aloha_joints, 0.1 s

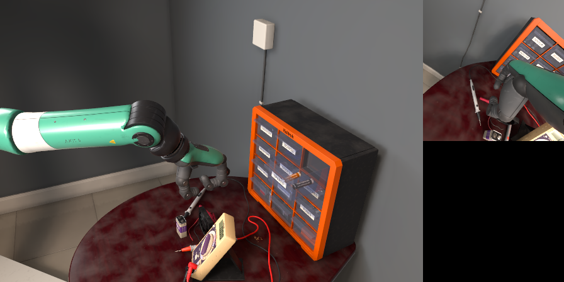R joints -18 16 80 22 -64 -36, 649 276 62, 2 2 -100, 64 77 3, 12, tips 25 36 134, 26 81 136, 9 54 93. Camera 926 -356 610, -33 80 -50, 93 38 0
[-0.311, 0.287, 1.403, 0.381, -1.120, -0.631, 0.10, 0.025, 0.036, 0.134, 0.026, 0.081, 0.136, 0.009, 0.054, 0.093]

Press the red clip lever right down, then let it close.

[-0.308, 0.292, 1.365, 0.389, -1.092, -0.648, 0.10, 0.025, 0.036, 0.134, 0.026, 0.081, 0.136, 0.009, 0.054, 0.093]
